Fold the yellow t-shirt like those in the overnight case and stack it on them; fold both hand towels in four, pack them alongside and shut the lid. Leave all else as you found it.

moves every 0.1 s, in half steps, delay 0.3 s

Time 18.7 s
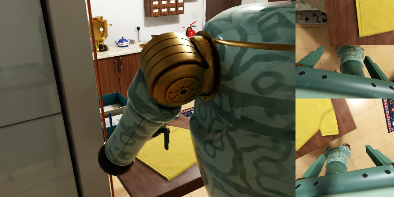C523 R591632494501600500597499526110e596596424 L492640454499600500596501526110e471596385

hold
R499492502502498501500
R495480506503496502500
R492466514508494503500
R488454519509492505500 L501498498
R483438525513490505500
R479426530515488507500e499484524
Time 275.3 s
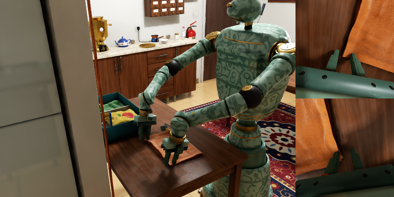C523 R481681541487596475414477454034e526605612 L511681486474596500586523545032e593602484

R505442504 L506444502
R508458506 L506464502501496498500
R510476510500500497500 L506486502502490497500
R515480517501500496500 L509498505502484497500
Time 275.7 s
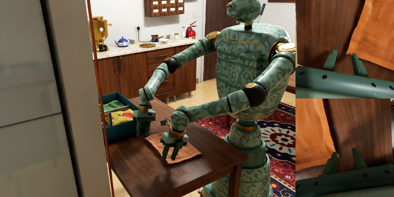C523 R480670541485595475415474455040e522599616 L510671486471596499585526545040e595595479

R520476520501500496505 L511496506505478497500
R526468528504500495500 L515494507507472495500
R533462533505500494505 L518494509507468495503
R534460534503500492500 L520496510507466495500
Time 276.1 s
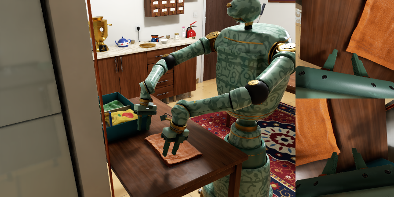C523 R483664543486596475414476455040e520597622 L512668486473596498581524553040e595594478

R533460533503500492500 L521496509507466495500
R533460533503500492500 L518494509507468495500e498484496
R533460533503500492503 L518494509506466492500
R533466536505500494500e494472536 L518494509508466493500
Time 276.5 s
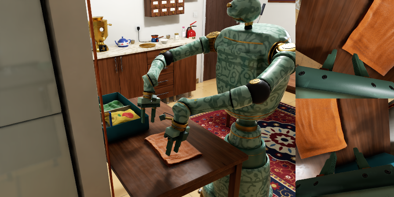C523 R489656550490597477413480454047e517592631 L515667488477597497566518573043e596592476

R532470540505500494500e496472538 L518494509507466495500
R533474546e497478543 L520494510507466495500
R530480549502500494500 L520494510507466495500
R531484552503498492500 L520494510508466493500
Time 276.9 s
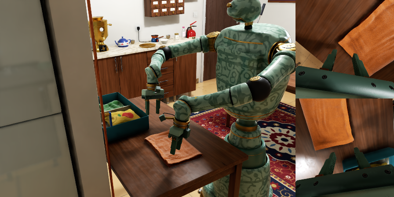C523 R496649557494598479412485454050e516586640 L519666490482598497546511588043e596589475

R529484551 L518492509508466493503
R531484552504500495500 L518494509507468495500
R531484552505500494500 L518494509507468495500
R529484551502500494500 L519494512505466494500
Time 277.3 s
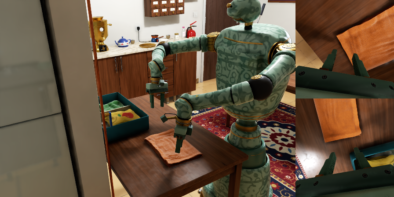C523 R503644568498598481412489453050e517583651 L523664492487599498522505597044e597587474

R529484551502500494500 L518494509505466494500
R529484551504500495500 L518494509507466495500
R529484551504500495500 L520494510508466493500
R529484551504500495500 L519494512508466493500
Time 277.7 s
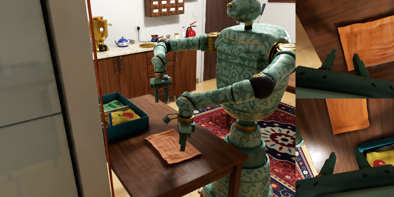C523 R509641579501598482412493454050e519581661 L527663494491600499496500600046e597586473

R529484551502500494500 L517494511507468495500
R525486545502500494500 L515496510505472497500
R520488536 L512496507505476497503
R516492525502500497500 L509496505504482498500
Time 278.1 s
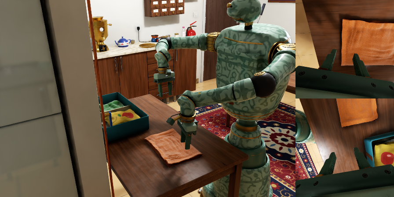C523 R516637590504599485412497454050e523578671 L531662497495600503470496595046e598584472

R512494517 L508496503502488497500
R505496509 L506498502501494498500
R502498504
L500500500
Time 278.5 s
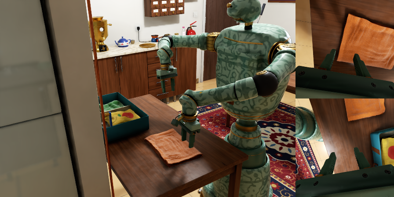C523 R520635597507599486411500454050e526577677 L533662498496600506455493589049e599583471

hold
hold
hold
L503498500
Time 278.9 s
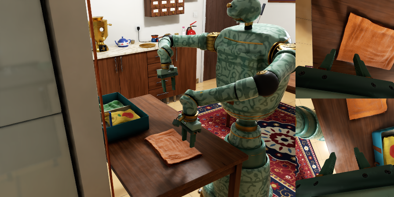C523 R520635598507599486411500454050e526577677 L534662498497600506453493588049e599583471

L505498497 B501498500
L509500495 B502496500
L509500495 B503494500
L515498491 B504492500
L520498488 B505490500
L520500488e514490488 B506489500
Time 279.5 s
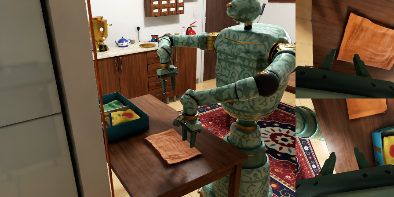C523 R519635599507599486411500454050e525577678 L534662498496600506454493588049e599583471

L522500484 B507488500
L525498484 B507488500
L525498484 B507487500
L525498484 B507486500
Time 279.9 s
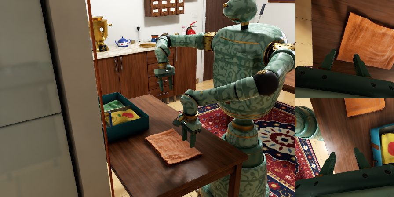C523 R515635602507599486411500454050e520577681 L534662498496600506453493588049e599581471

L525500484 B507486501
L525500484 B507487500
L525500484 B507488500
L522498484 B506489500
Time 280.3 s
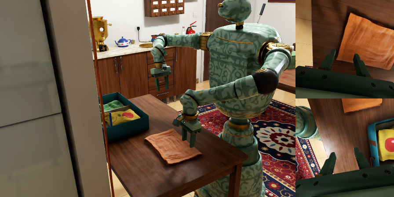C523 R510635605507599486411500454050e515577685 L534661498496600506453493588049e599581471

L520498488 B505490500
L516500490 B504491500
L513500493 B504493500
L511500493 B503495500
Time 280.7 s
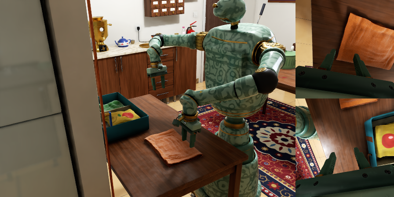C523 R505635608507599486411500454050e510577688 L534661498496600506453493588049e599580471

L507500495 B502497500
hold
hold
hold
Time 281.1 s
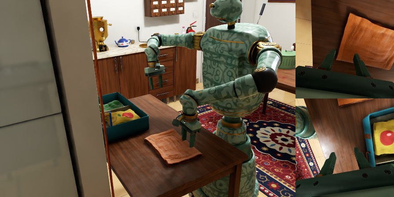C523 R502635610507599486411500454050e508577690 L533662498496600506453493588049e598580472

L498506499
L497516500500502500500
L494524501
L493530499500504500500
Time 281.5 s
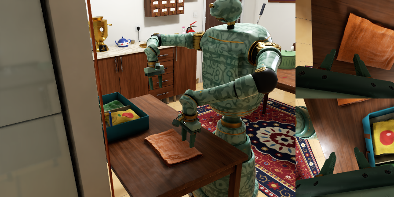C523 R502635610507599486411500454050e508577690 L533662498497600506453493588049e598581472

L491540498500504500500
L490548497499504502500
L491552498
L496550499502502501500
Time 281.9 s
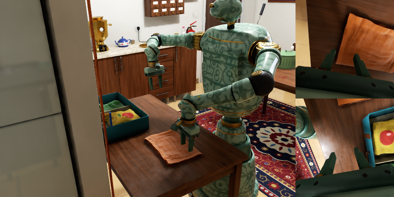C523 R502635610507599486411500454050e508577690 L532669498497600506456493589049e596585474

L497544500
L500536500
L500526500
L502518501
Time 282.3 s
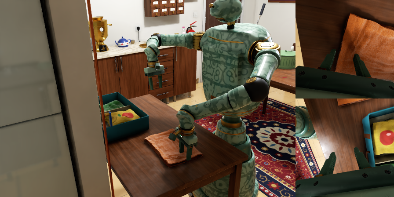C523 R502635610507599486411500454050e508577690 L530680497497600507457493590049e593592476

L500510500
hold
hold
L499506507498500499492
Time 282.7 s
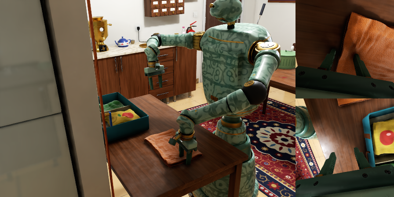C523 R502635611507599486411500454050e508577690 L530684497496600507457492590049e593594477

L496506512498500499485
L497508510
L498508509498500499490
L496508515498500499490
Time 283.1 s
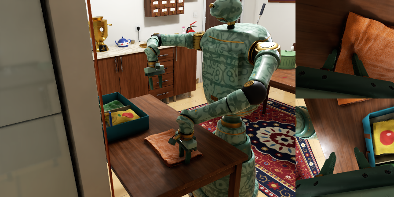C523 R502635611507599486411500454050e508577690 L529684499496600507458492590034e592595478

L495508516498500499490
L497508513498500499490
L501510506498500499493
L503510502500500500493
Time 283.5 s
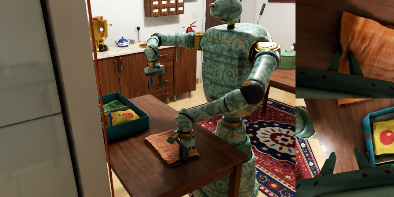C523 R502635610507599486411500454050e508577690 L528684501496600507457492590015e591595479

L504510501501500498495
L503510502500500497495
hold
hold
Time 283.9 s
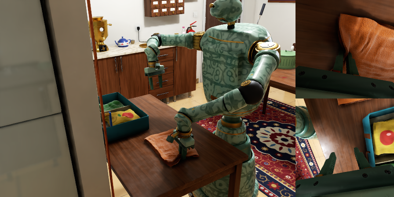C523 R502635610507599486411500454050e508577690 L528684502496600507457492590007e590595479

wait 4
L502504504
L502496507498500499500
L501486508497500498500
L497474510495500496500
L493462515494500495500
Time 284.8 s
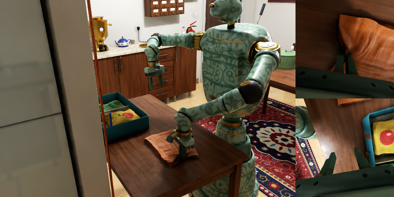C523 R502635610507599486411500454050e508577690 L528683502497600506457493590006e590594479

L491456521492500497500
L490456523492500497500e474466510
L490458525492500497500
L488460529492500497500
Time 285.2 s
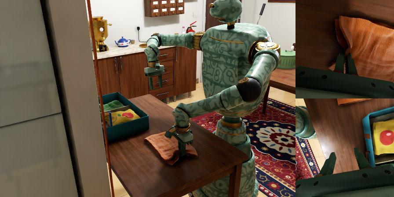C523 R502635610507599486411500454050e508577690 L527677505499600502457498590006e587590480

L487462530494500495500
L485466532494500495500
L484470533492500497500
L483472535491500495500
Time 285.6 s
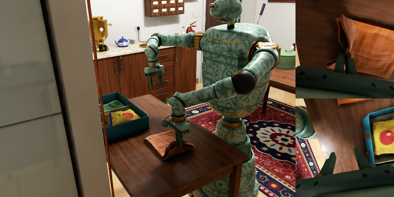C523 R502635610507599486411500454050e508577690 L524668511501600497457504590006e581583483

L483476538492500494500
L482480539492500497500
L482486539492500497500
L484490540492500497500
